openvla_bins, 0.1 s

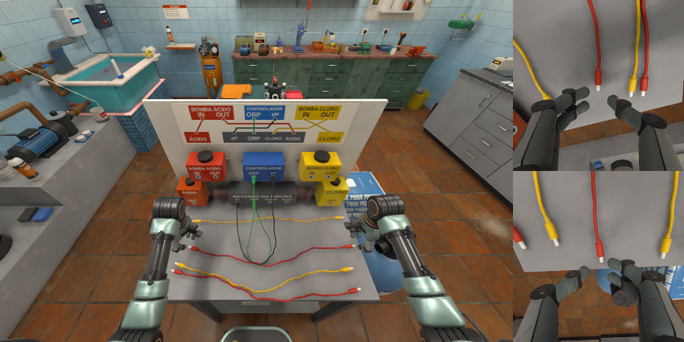R 389 265 704, 7 69 72, 0 -72 70, 25, tips 0 -21 146, 12 21 147, -12 21 146. L -265 267 703, -6 68 73, -36 67 -65, 25, tips 0 21 146, 12 -21 147, -12 -21 147. Base. Head 0 46. Camera 762, 0 -70 -72

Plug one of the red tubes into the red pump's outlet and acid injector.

123 132 133 128 125 124 51 128 128 128 128 128 128 128 128 128 133 133 131 128 127 127 50 128 128 128 128 128 128 128 128 128 128 128 128 128 128
